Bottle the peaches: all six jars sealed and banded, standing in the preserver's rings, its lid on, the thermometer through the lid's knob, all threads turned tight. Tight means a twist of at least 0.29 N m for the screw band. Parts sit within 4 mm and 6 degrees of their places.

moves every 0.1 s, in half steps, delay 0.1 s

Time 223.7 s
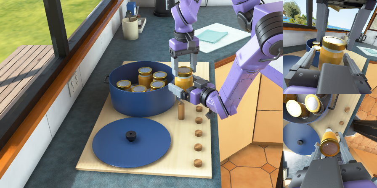C531 R527651524500600500594500534061e566558589 L524661528442500582582500558094e577587449

R462498552500450500500
R452498565500410500500e459544580
R444498571500378500500e450562594
R439498574500358500500e447576599
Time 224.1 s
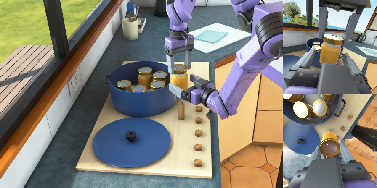C531 R521650532500600500580500560061e561564600 L524661528442500581581500558094e577587449

R436498573500350500500e453582591
R432498570500348500500e458584582
R433498568500346500500e465584571
R431496568499346502500e470580560
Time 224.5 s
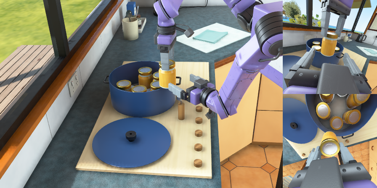C531 R511650544500600500511500599061e554577614 L524661528442500581581500558094e577587449

R431496568499346502500e477576552
R431496568499346502500e480570542
R433498568502346501500e484564535
R433498568502344501500e484560527
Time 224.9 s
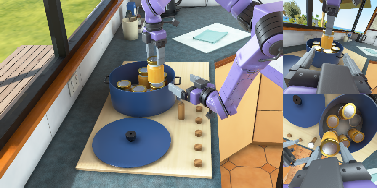C531 R501650554500600499440501580061e551586620 L524661528442500581581500558094e577587449

R433498566500344500500
R431498566500344500500
R431496566499346502500
R431496568499346502500
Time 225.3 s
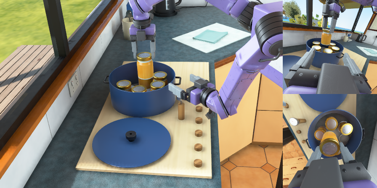C531 R488651566501600500400501497061e548597624 L524661528442500581581500558094e577587449

R431496568499346502500e485542502
R434498564500348500500
R437498561500356500500
R448498552499378502500
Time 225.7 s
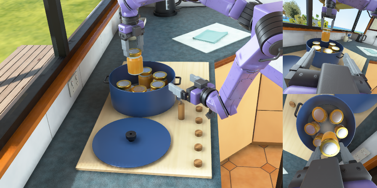C531 R479650576500600500429500430061e547602624 L524661528442500581581500558094e577587449

R460496537499408502500
R477496523499440502500
hold
R497494503500486500500
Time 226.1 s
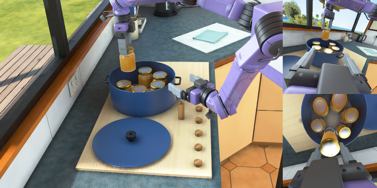C531 R471651583500600500479500402061e544605623 L524661528442500581581500558094e577587449

hold
hold
hold
hold
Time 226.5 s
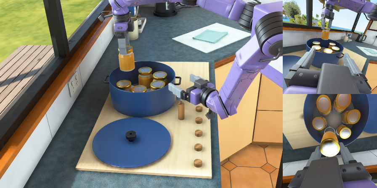C531 R470651583500600500485500401061e544605622 L524661528442500582582500558094e577587449

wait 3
R502496499
hold
hold
R502508499 L504498485500496500500
R501524498 L506498464499494498500
R499554498 L511498426495486495500
R497578497e496534505 L514496394493480494500
R499598498 L517494366491474493500e550454448
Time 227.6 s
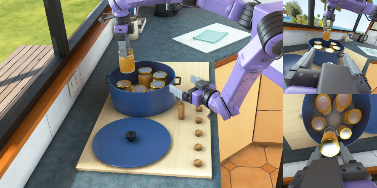C531 R470656583500600500485500401061e544607623 L525661522439502579579499561094e580584445

R501606498 L521492352491472493500
R502596499 L521492346493470494500
R502580501 L522490342495468495500
R502560499 L522492342497466497500
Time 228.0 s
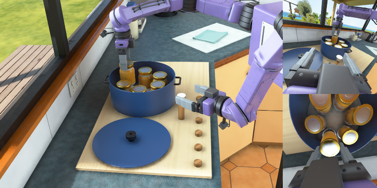C531 R470670583500600500485500401061e543612624 L527660502429508570570500571094e587579438

R502546499 L523490340497466497500
R502536499 L523490340498466499500
R502528501 L523490340499468502500
R502518501 L523490340501468504500
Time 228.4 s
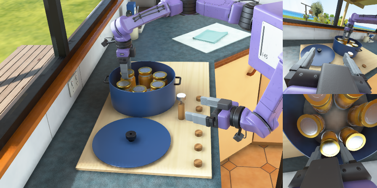C531 R470680583500600500485500401061e543615623 L531659473416510554554500584094e600573427

L523488338503468505500
L523488338502466507500
L521488338504466509500
L522488344504468509500
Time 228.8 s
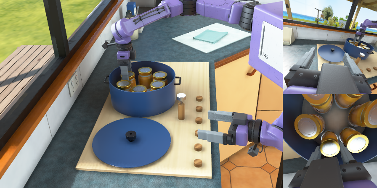C531 R470682583500600500485500401061e543616623 L535657448408508539539501592094e610573419

L519488354505472512500
L517490382504478509500
L512494414504484507500
L508496450503490505500
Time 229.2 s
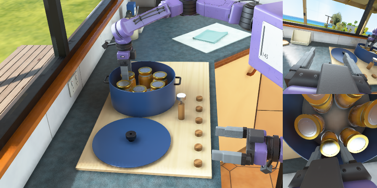C531 R470682583500600500485500401061e543616623 L538655428403502526526500597094e615574415

hold
hold
hold
hold
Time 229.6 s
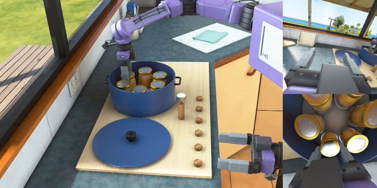C531 R470682583500600500485500401061e543616623 L539655422402500522522500598094e617575413

hold
hold
L498500501
hold
L498502501
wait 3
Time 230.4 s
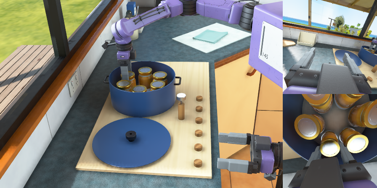C531 R470682583500600500485500401061e543616623 L538655422402500522522500598094e617575413

R500498500
hold
hold
hold
L500498500
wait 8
R500500500500500500510
hold
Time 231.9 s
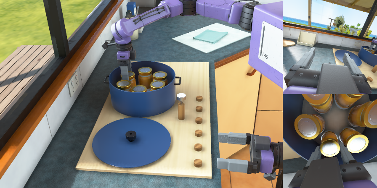C531 R470682583500600500485500401061e543616623 L538655422402500522522500598094e617575413

hold
hold
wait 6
R499488502
R498472499500504500500
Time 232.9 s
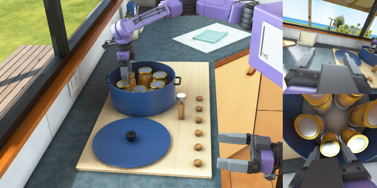C531 R470682583500600500485500401071e543616623 L538655422402500522522500598094e617575413

R499442487499520502500
R501422467496542505488
R505420424494570507500
R508438386491590508500
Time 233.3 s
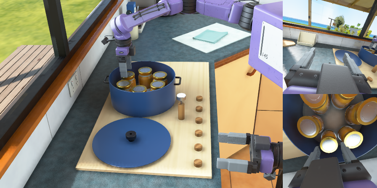C531 R470673581499600499472499404059e543611623 L538655422402500522522500598094e617575413

R509466351488604507500e472466444
R509486336486610506500e471472435
R509502330484612506500e468476424
R511510330480614505500e466476413
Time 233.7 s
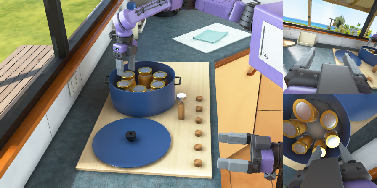C531 R471667558493600495426491433059e538606613 L538655422402500522522500598094e617575413

R511516330478614504500e469476404
R511520330476614504500e473478397
R511526330475612501500e476484387
R510536332473612501500e481492382
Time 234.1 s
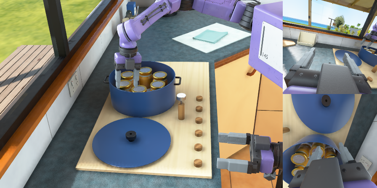C531 R473670531486599491402485491059e534602597 L538655422402500522522500598094e617575413

R510552341471610498500e486504380
R509568353470608498500e492514381
R506586377470602498500e495526393
R504596405471594498500e499534415
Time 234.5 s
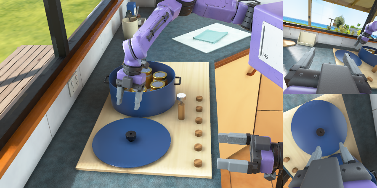C531 R474678506480597487414489550059e532603577 L538655422402500522522500598094e617575413

R502590440476574497500
R501570469482552499500
R499542489488530499500
R500522500494514500500
